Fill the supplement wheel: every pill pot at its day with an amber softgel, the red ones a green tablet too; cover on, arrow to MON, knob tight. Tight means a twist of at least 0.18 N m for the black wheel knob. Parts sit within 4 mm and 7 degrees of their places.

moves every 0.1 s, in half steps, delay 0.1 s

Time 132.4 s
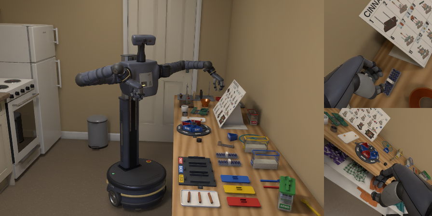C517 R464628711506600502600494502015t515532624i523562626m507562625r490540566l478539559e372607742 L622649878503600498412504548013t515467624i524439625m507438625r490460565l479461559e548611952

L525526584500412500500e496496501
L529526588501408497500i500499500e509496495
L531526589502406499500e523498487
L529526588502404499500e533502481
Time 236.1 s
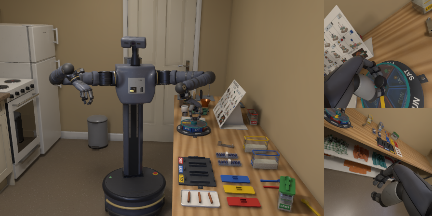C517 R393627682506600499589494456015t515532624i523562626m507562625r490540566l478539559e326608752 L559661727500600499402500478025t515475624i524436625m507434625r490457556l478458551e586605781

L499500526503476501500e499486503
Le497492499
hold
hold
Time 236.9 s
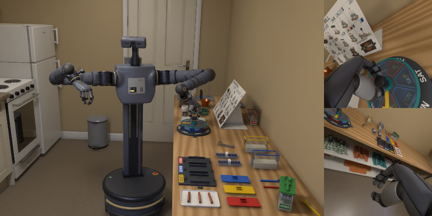C517 R393627682506600499589494456015t515532624i523562626m507562625r490540566l478539559e326608752 L559663732500600501407500464025t515475624i524436625m507434625r490457556l478458551e585600781

L498514501
L498512501
L500508500
hold
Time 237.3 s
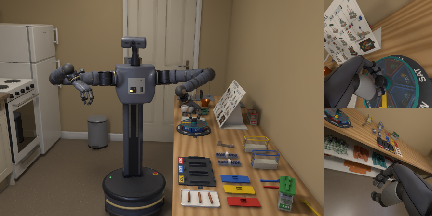C517 R393627682506600499589494456015t515532624i523562626m507562625r490540566l478539559e326608752 L559666732500600500407501464024t516474624i524435626m506434625r490457556l478458551e585599780

hold
Lt500488497
L500502500500504500500
L500502500500524500500
L500502500500550500500
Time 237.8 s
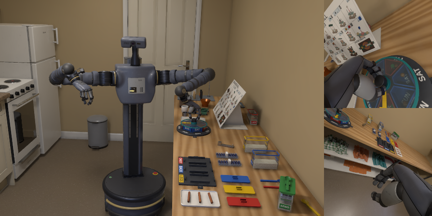C517 R393627682506600499589494456015t515532624i523562626m507562625r490540566l478539559e326608752 L559666731500600500406500467024t516474624i524435626m506434625r490457556l478458551e585599781

L500502500500576500500
L501502502500596500500e526510580
L501502502500604500500
L498504501500606500500
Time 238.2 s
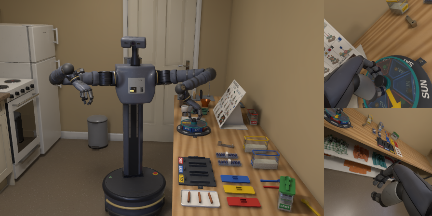C517 R393627682506600499589494456015t515532624i523562626m507562625r490540566l478539559e326608752 L559666731500600500403500526024t516474624i524435625m506434625r490457556l478458551e589601791

L499502503500606500500
L501502502500606500500
L501502502500600500500
L501502502498594501500
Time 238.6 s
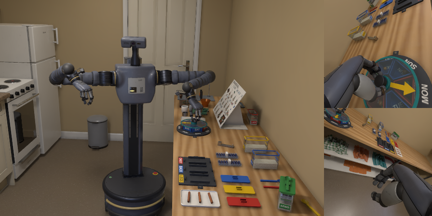C517 R393627682506600499589494456015t515532624i523562626m507562625r490540566l478539559e326608752 L559666732500600501449499586024t516474624i524435625m506434625r490457556l478458551e592610817

L500504500498590501500
L501502502498588501500
L501502502498586501500
L500502500498584501500
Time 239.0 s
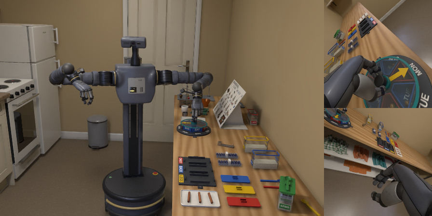C517 R393627682506600499589494456015t515532624i523562626m507562625r490540566l478539559e326608752 L558666732500600500513500599024t515474624i524435625m506434625r490457556l478458551e590616830

L502502499500584500500
L502502499500588500500
L500504500500594500500
L500504500500598500500t499488497i498509497
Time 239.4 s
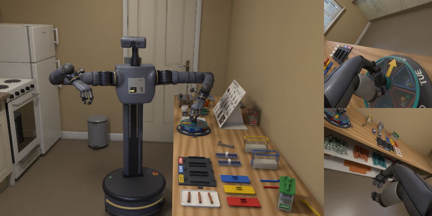C517 R393627682506600499589494456015t515532624i523562626m507562625r490540566l478539559e326608752 L559666732500600500570500572024t516474624i524435625m506435625r490457556l478458551e591614826

L502502499501602502500e504468413
L502502499501604502500
L502502499500606500500e492470400
L502502499500606500500
